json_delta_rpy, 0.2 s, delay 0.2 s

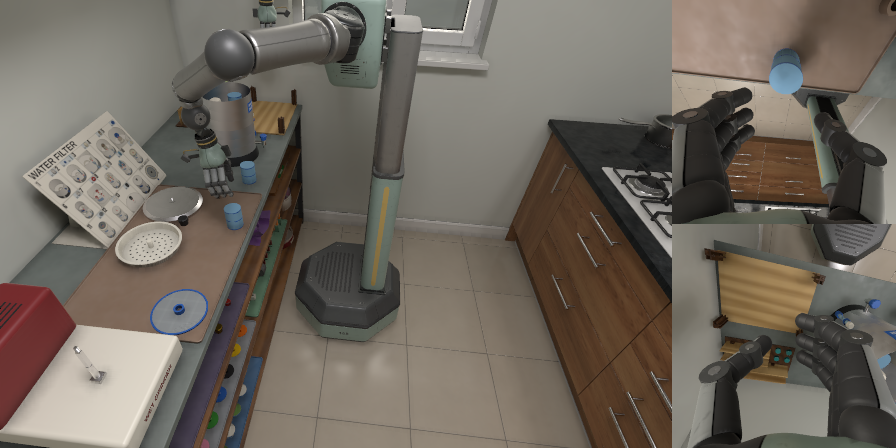R 438 -403 1221, 0 -1 -100, -28 96 -1, 25, tips 0 -23 145, 23 21 147, 0 21 146, -23 20 146. L 404 368 1014, -22 -1 -98, 5 -100 0, 67, tips 0 43 145, 23 -41 147, 0 -41 147, -23 -41 147. Base. Camera -24 1314 1723, 6 -75 -66, -99 -11 3

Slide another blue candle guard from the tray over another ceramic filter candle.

{"left": {"position": {"x": -0.3, "y": 0.0, "z": -14.1}}}
